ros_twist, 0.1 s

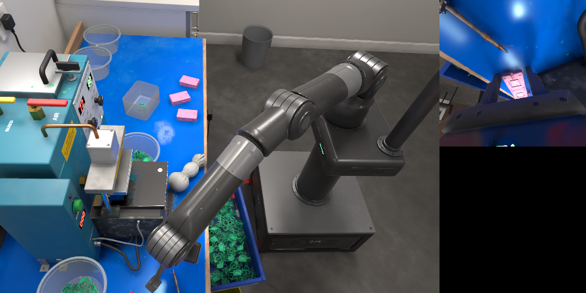R 613 480 15, -10 -32 -94, 96 -28 -1, 54. Camera 591 801 856, -9 -62 -78, -100 4 8

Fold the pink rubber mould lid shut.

twist: {linear: {x: 0.000, y: 0.000, z: 0.000}, angular: {x: 0.00, y: 0.00, z: 0.00}}
gripper: {position: 0.050}
